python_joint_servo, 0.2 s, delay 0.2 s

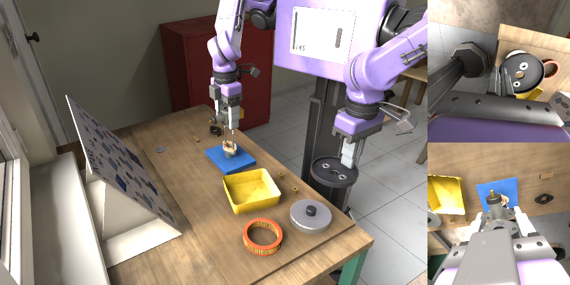R joints 150 -10 19 111 10 -44 50, 446 -94 164, 0 0 -100, -27 -96 0, 66. L joints 152 43 17 123 102 64 99, 421 267 176, 0 0 -100, 96 -27 0, 4. Torso joints 761. Base. Camera 1010 464 606, -56 -62 -55, -71 70 -6
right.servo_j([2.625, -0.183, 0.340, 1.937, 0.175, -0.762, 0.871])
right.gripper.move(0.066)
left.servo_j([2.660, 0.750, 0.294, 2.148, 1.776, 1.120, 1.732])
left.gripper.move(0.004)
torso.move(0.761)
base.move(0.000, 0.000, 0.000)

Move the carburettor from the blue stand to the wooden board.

right.servo_j([2.603, -0.096, 0.248, 1.916, 0.138, -0.792, 0.793])
right.gripper.move(0.055)
left.servo_j([2.659, 0.749, 0.296, 2.147, 1.776, 1.119, 1.733])
left.gripper.move(0.000)
